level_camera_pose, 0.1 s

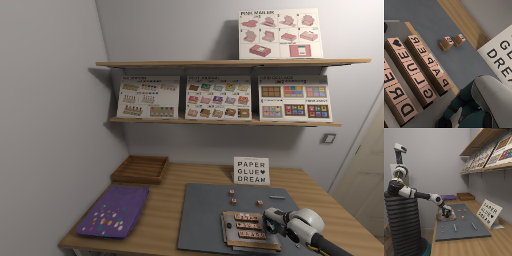R 383 700 410, 0 100 0, -35 0 94, 8, tips 15 31 123, 15 63 124, 7 44 69, -10 40 61, -21 40 55. Base. Camera 757, 0 37 93, 100 0 0
R596675352500600500465500594008t500500500i500500500m500500500r500500500l500500500 B500500500

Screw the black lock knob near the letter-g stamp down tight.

R596675352500600501490499599000t502522492i503479492m500500497r500500498l500500499
